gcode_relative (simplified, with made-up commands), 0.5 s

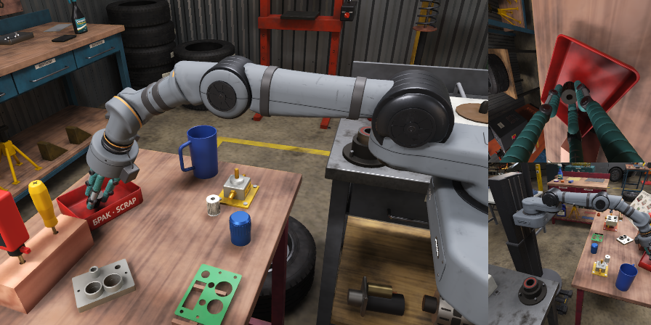R 886 -30 35, 53 -1 -85, -61 -70 -37, 30. Base. Camera 279 552 582, 29 -80 -52, -95 -32 -3

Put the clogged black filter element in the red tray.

G91 G1 X0.0 Y0.0 Z-0.9 A-0.1 B0.5 C0.0 S54.6
